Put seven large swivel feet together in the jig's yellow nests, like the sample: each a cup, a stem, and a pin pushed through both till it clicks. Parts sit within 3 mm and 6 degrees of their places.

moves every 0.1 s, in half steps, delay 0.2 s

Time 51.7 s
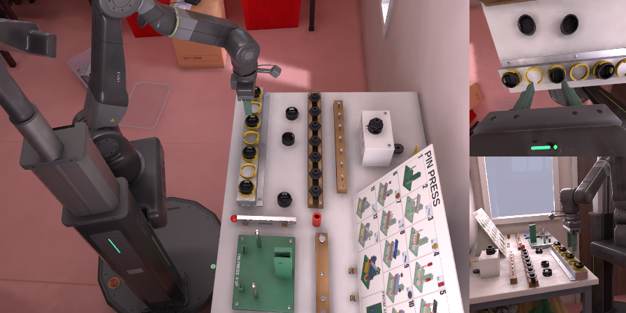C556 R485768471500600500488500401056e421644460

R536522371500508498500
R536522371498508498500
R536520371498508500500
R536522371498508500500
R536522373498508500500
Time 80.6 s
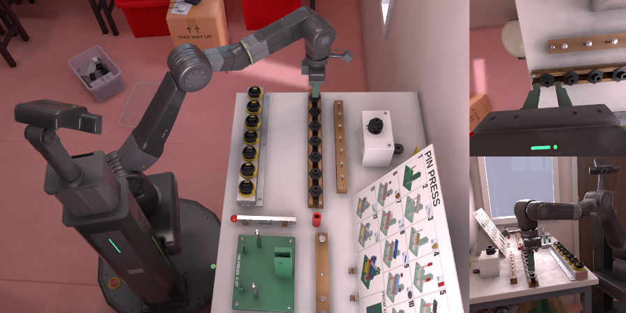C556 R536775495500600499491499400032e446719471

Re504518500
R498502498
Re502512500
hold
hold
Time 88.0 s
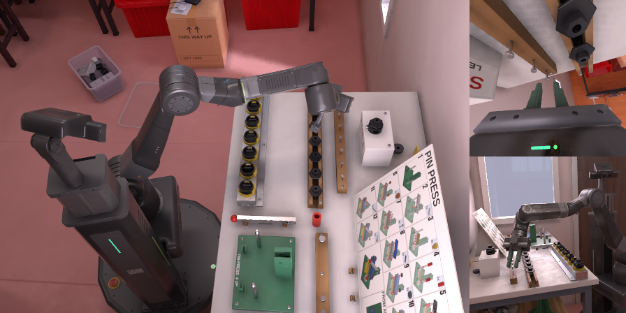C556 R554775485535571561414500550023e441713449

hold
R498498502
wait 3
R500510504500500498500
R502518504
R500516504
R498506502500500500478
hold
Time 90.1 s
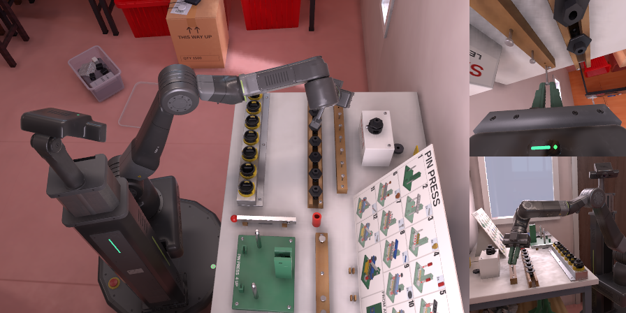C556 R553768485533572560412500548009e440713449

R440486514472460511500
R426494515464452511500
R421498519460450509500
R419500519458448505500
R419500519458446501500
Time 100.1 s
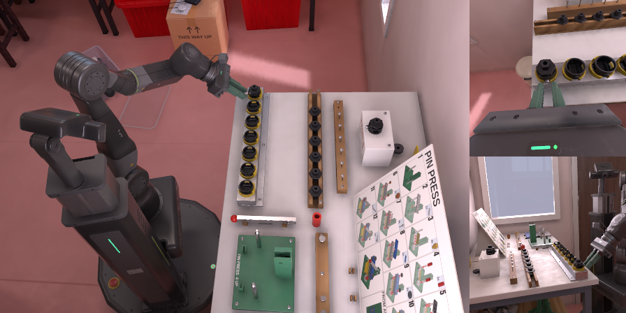C556 R479780502571571493491500400016e385693448

R476462503
R490438500
R512432494502500506515
R535446485503500516500
R561470476503500526500
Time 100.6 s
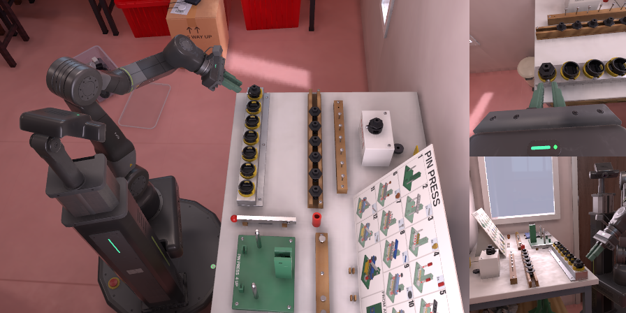C556 R478767501568573494491500400016e380693442

R587494467503500534500
R601510462503500538500
R605518460503500540500
R603520460503500540500
R603520460503500540500
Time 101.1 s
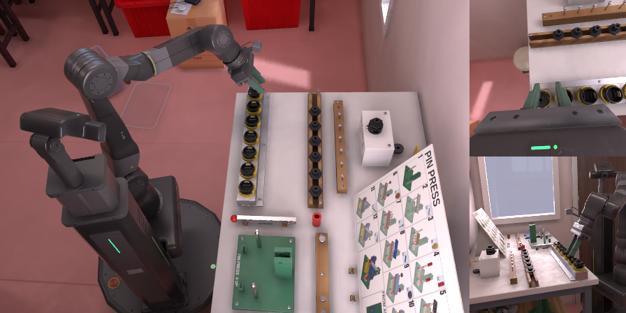C556 R503768492540592497491501400031e395695453

R603520460503500538500
R601522460503500538500
R589522465503500534500
R573522471503500528500
R547520480501500518500
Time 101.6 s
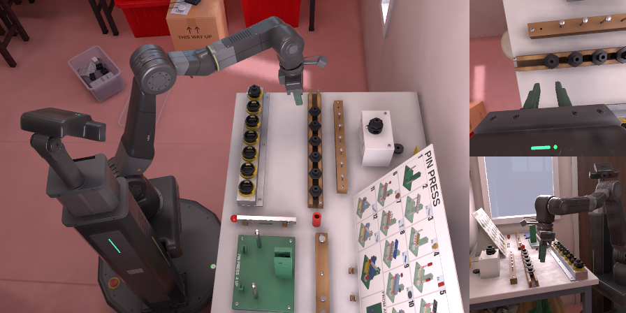C556 R527774483509600500491500400031e432710463

R522522489500500508500
R506516498
hold
hold
hold
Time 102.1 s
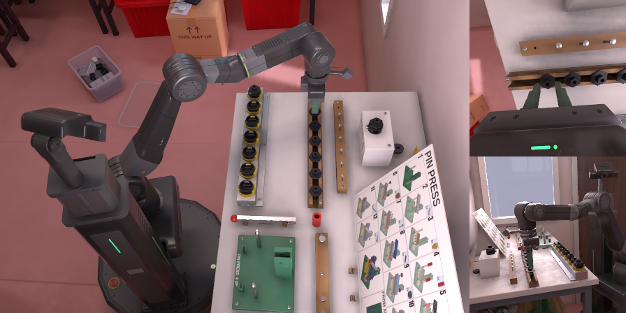C556 R534778481500600500491500400031e443717464

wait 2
R498510500
R498520500
R498518500
R498508500500500500469
hold
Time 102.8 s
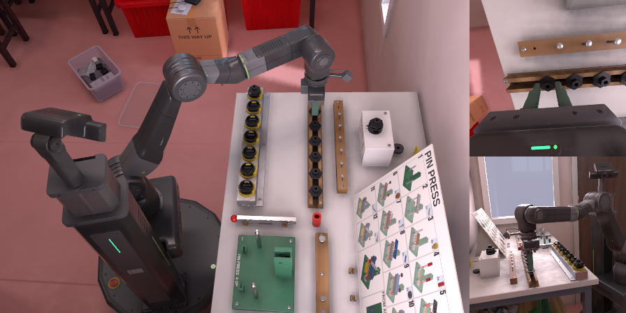C556 R534782481500600500491500400031e443717464

hold
hold
hold
hold
R498494500
R498478500
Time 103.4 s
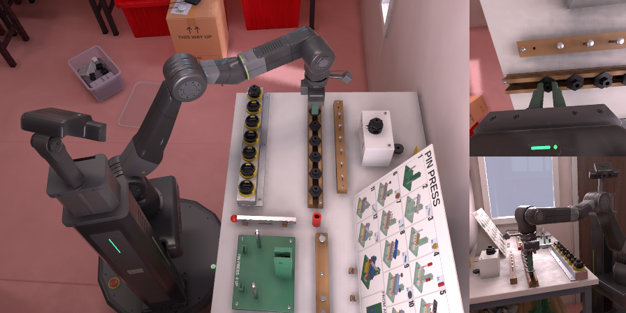C556 R534782481500600500491500400017e443717464

R498460500500502500500
R490454500500510500500
R478458503500520500500
R458466505500536500500
R442472506500550500500
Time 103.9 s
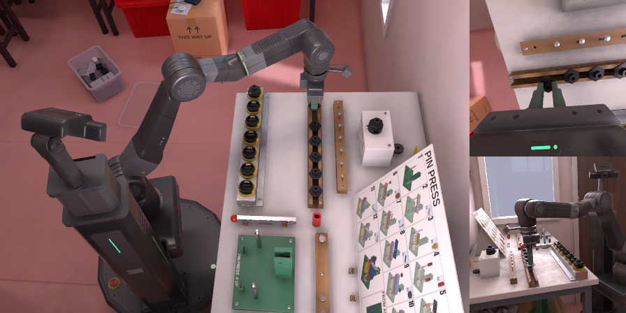C556 R532773481500600500484500401017e441716464

R430476508500562500500
R424480509500570502500
R420482509500572502500
R420480511500572500500
R422480511500572500500
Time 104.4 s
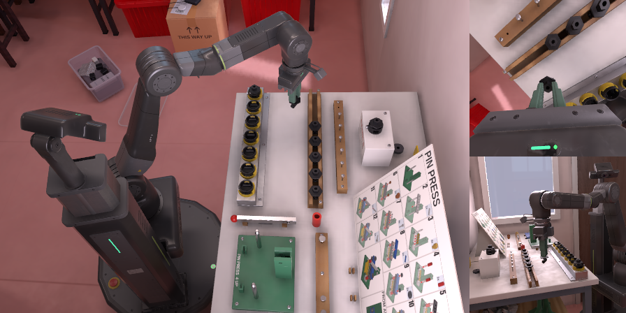C556 R514767483500600500432500426017e424705460

R422482509500572500500
R422482509500572500500
R422484509500570500500
R432496508500562502500
R446510506500548502500
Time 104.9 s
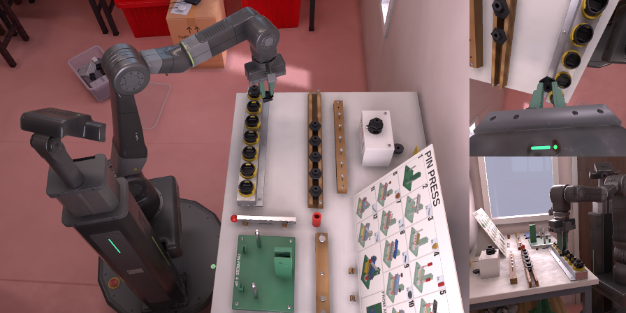C556 R493763485501600500401501484017e406697455

R468520503500530500500
R484522503500514500500
R494516500
R498506500
hold
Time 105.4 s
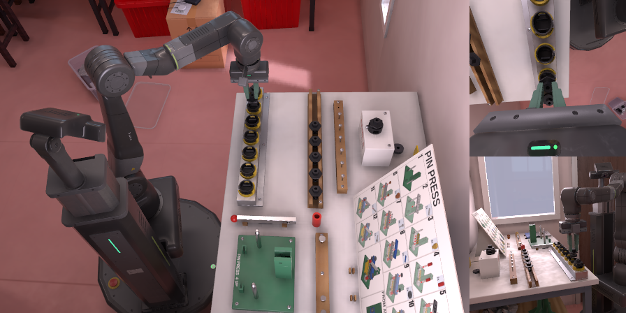C556 R486767486500600500400500509017e400696453

hold
R500510500
R500524500
R500528500
R498522500502500498500
R498512500
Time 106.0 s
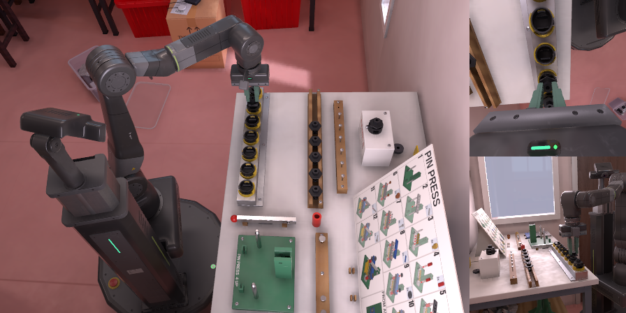C556 R486771486500600500400500509017e401696454

hold
hold
hold
R498498500500500500510
hold
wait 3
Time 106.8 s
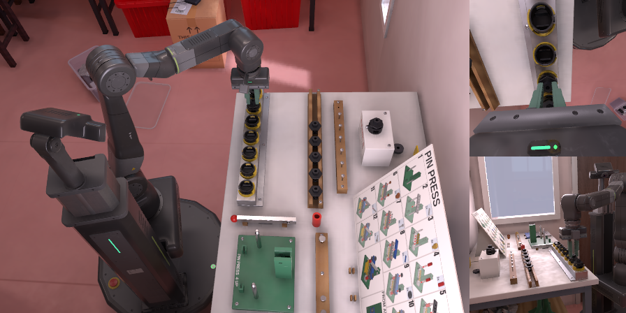C556 R486773486500600500400500509024e401696454

hold
R500490498
R502476498
R520468495506504500496
R550474490518510497500
R582486485528516495500
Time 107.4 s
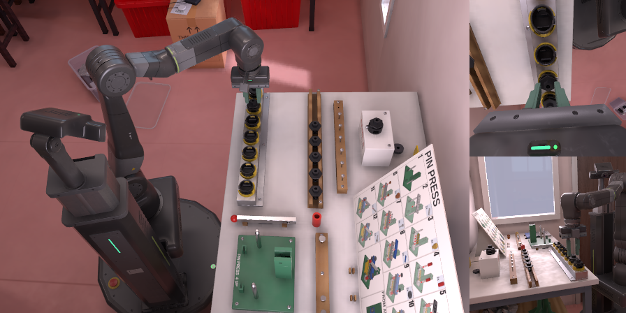C556 R487770486500600501400500510027e402696453

R601496480534520493500
R611504478538520491500
R615506476538522489500
R615506476538522487500
R615506478537522485500
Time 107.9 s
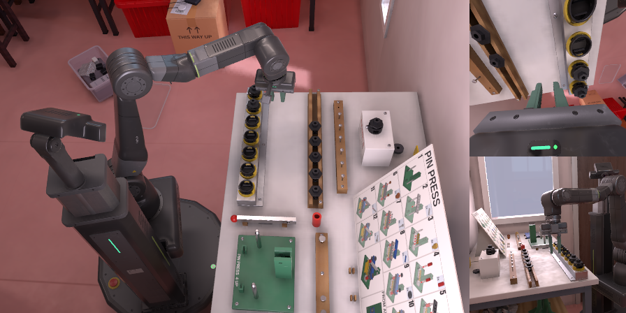C556 R512768482507596529403500526023e418701452

R615506478537522485500
R613506480535522483500
R603508480531520483500
R584510485525516485500
R556516490518512489500
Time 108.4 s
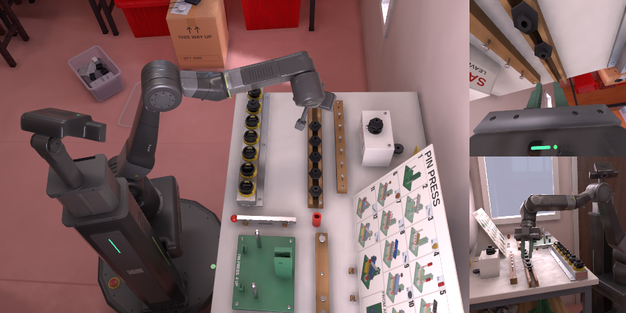C556 R545770475529578556411500546023e436709446

R528520497510506494500
R508516500504502496500
hold
hold
R498500502
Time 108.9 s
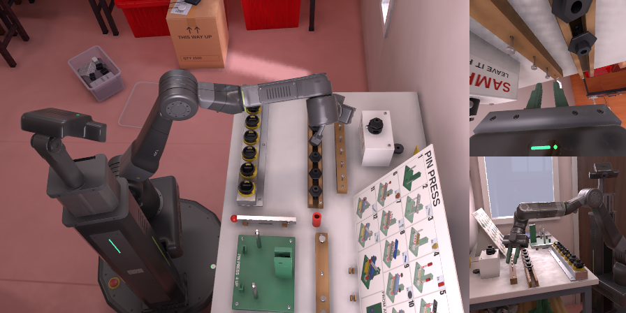C556 R554774474536571561414500550023e441713444

hold
hold
hold
R496498502
hold
R498498502
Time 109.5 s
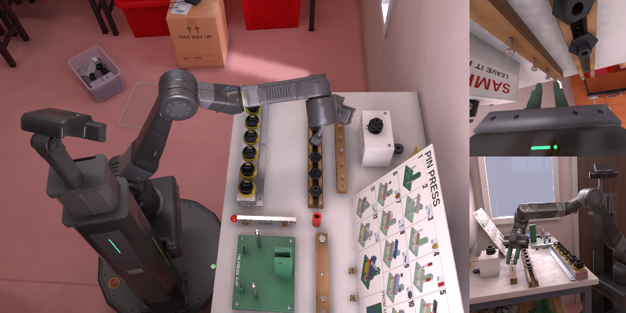C556 R553775474536571561414500550023e441713444

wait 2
R498508502
R498518502
R498516502
R498508500500502500478
hold
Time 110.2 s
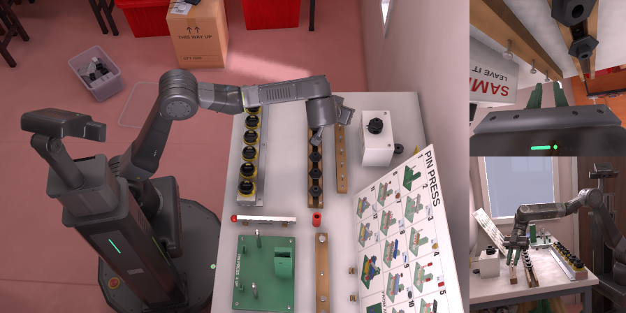C556 R554777474536571561414500550023e441713444

R498498500500500500500
hold
hold
hold
R498496502
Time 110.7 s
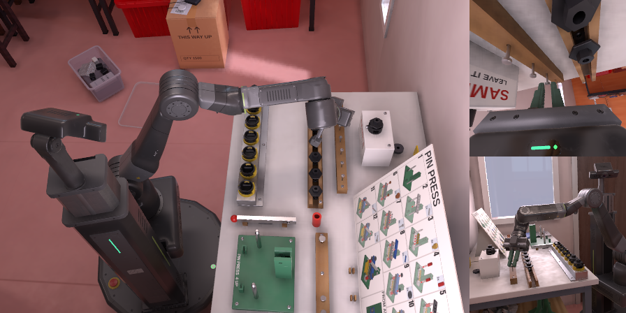C556 R554778474536571561414500551009e441713444

R498480502
R496460502
R492454500498496502500
R484458503494490502500
R470470505486482506500
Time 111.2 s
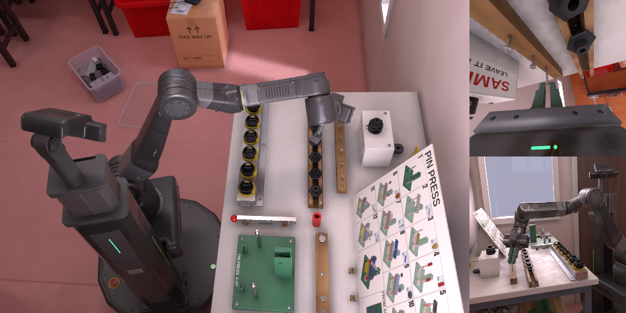C556 R553770474534572561413500549009e440712444

R454478510478472509500
R438488512470460511500
R424494515464452511500
R418498515460448509500
R418498515458448505500
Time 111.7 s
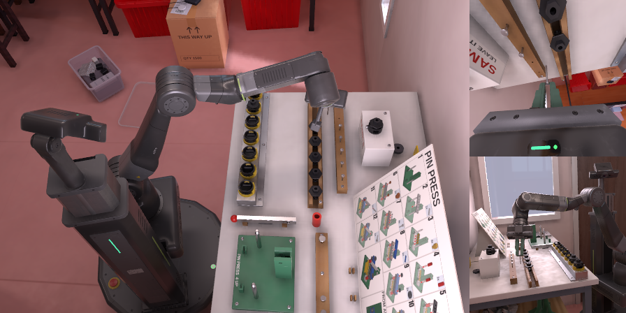C556 R540766476513585551403501523009e439711448

R418498515458448501500
R418496515458446499500
R418496515458446495500
R418498515460448489500
R418498515461448485500
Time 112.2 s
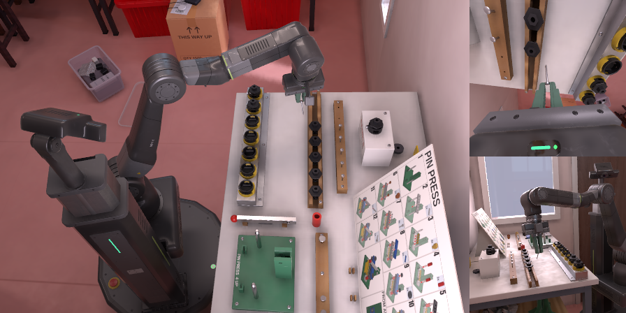C556 R519766480496599516403501474009e429707457

R418496513463448483500
R418496513465448479500
R418498513467448475500
R420498515471450471500
R420496515473450469500
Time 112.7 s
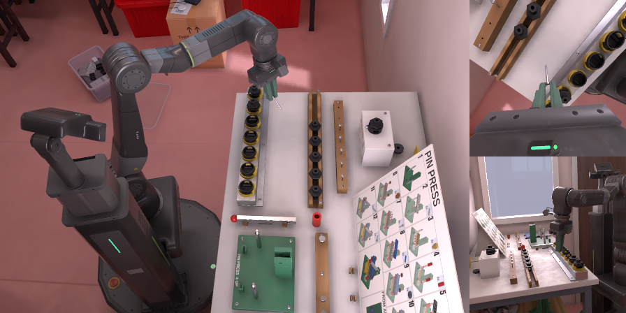C556 R497765483515598485427500431009e404697456

R420496513477448467500
R420498513481448467500
R420500513485450465500
R424506513489452464500
R436520510493460470500
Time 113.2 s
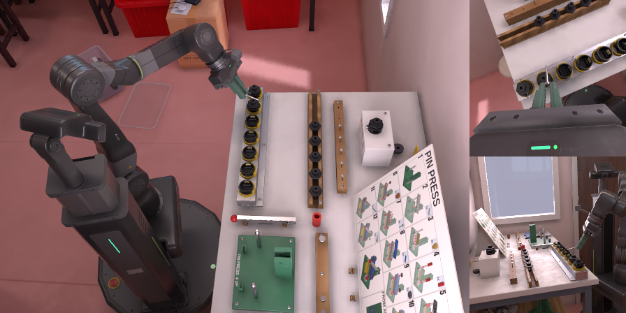C556 R476765487554582482467500405009e378693439

R452538508495470478500
R474556503498482488500
R494564500
R506552500
R512534500
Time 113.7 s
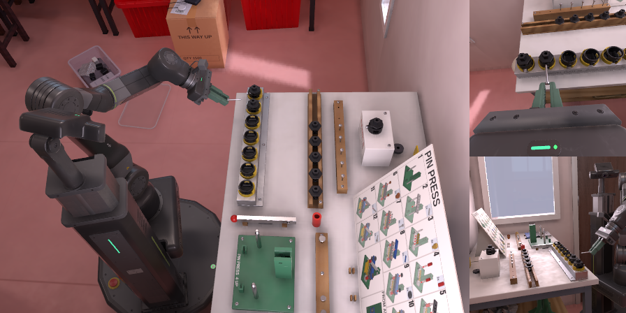C556 R466776488570571494491500400009e372693430

R508516498
hold
hold
hold
hold
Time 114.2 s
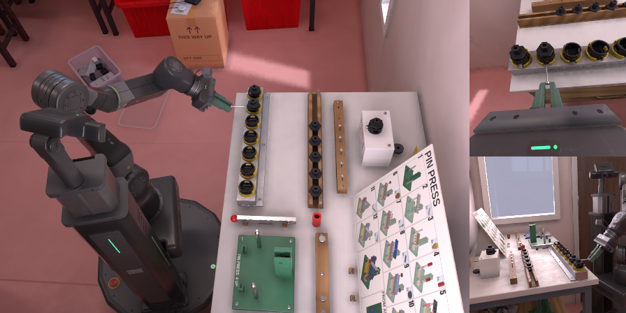C556 R467780488570571494491500400009e374693433

hold
hold
R502498500
hold
R500500500
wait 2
R502502500
R506504498500500498500
R510504498
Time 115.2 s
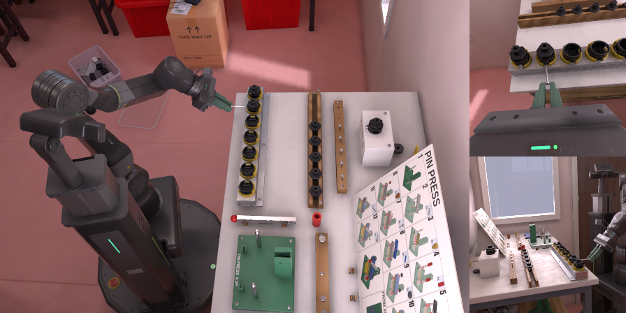C556 R468780488570571494491500400009e374693434

R512502500
R514500500
R516498497
hold
R502498500
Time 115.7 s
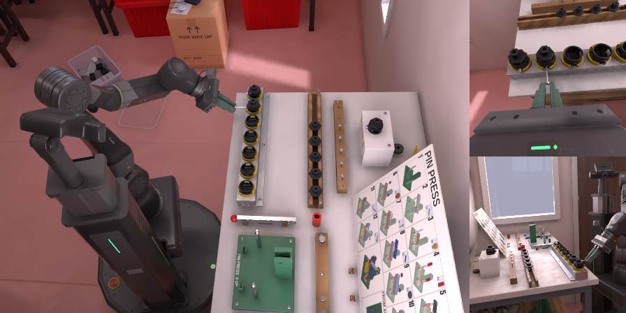C556 R472781487571571493491500400009e375693436

hold
hold
hold
R512498500
R526498497
R530498497
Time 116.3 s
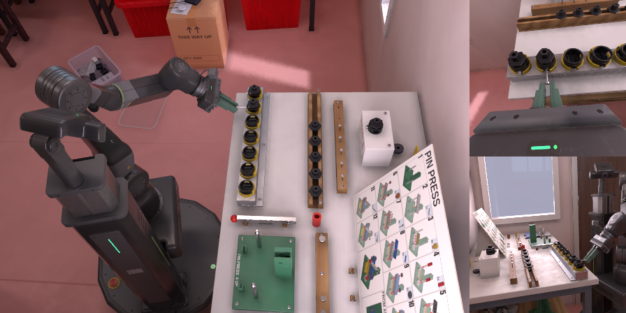C556 R472781487571571494491500400009e376693437

R528498497500500500510
R522498497500500498507
hold
hold
hold
